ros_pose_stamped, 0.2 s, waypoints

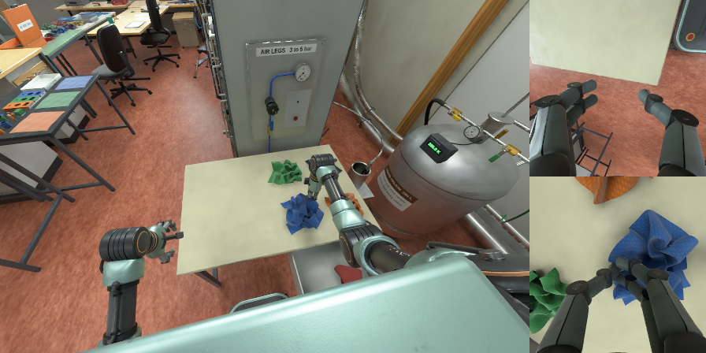R 532 -324 849, 0 0 -100, -96 27 0, 0, tips 0 -6 146, 12 5 148, -12 0 146. L 398 258 965, 34 0 -94, -94 0 -34, 58, tips 0 38 146, 12 -37 146, -12 -37 147. Base. Head -12 52. Camera 126 -16 1595, 60 -13 -79, -21 -98 0
right_pose: {position: {x: 0.5320, y: -0.3238, z: 0.8490}, orientation: {x: 0.606, y: -0.796, z: -0.001, w: 0.001}}
right_gripper: {position: 0.0000}
right_thumb: {thumb_x: 0.0000, thumb_y: -0.0057, thumb_z: 0.1462}
right_index: {index_x: 0.0115, index_y: 0.0054, index_z: 0.1477}
right_middle: {middle_x: -0.0115, middle_y: 0.0000, middle_z: 0.1465}
left_pose: {position: {x: 0.3980, y: 0.2581, z: 0.9646}, orientation: {x: -0.695, y: 0.697, z: -0.124, w: 0.124}}
left_gripper: {position: 0.0577}
left_thumb: {thumb_x: 0.0000, thumb_y: 0.0380, thumb_z: 0.1457}
left_index: {index_x: 0.0115, index_y: -0.0370, index_z: 0.1463}
left_middle: {middle_x: -0.0115, middle_y: -0.0366, middle_z: 0.1465}
base: {forward: 0.0000, left: 0.0000, turn_left: 0.000}
head: {pan: -0.209, tilt: 0.909}

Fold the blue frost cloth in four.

right_pose: {position: {x: 0.5330, y: -0.3239, z: 0.8689}, orientation: {x: 0.606, y: -0.796, z: -0.001, w: 0.001}}
right_gripper: {position: 0.0004}
right_thumb: {thumb_x: 0.0000, thumb_y: 0.0206, thumb_z: 0.1298}
right_index: {index_x: 0.0115, index_y: -0.0163, index_z: 0.1358}
right_middle: {middle_x: -0.0115, middle_y: -0.0182, middle_z: 0.1356}
left_pose: {position: {x: 0.3982, y: 0.2581, z: 0.9848}, orientation: {x: -0.695, y: 0.697, z: -0.124, w: 0.125}}
left_gripper: {position: 0.0579}
left_thumb: {thumb_x: 0.0000, thumb_y: 0.0379, thumb_z: 0.1457}
left_index: {index_x: 0.0115, index_y: -0.0367, index_z: 0.1465}
left_middle: {middle_x: -0.0115, middle_y: -0.0364, middle_z: 0.1465}
base: {forward: -0.0001, left: -0.0001, turn_left: 0.000}
head: {pan: -0.206, tilt: 0.909}
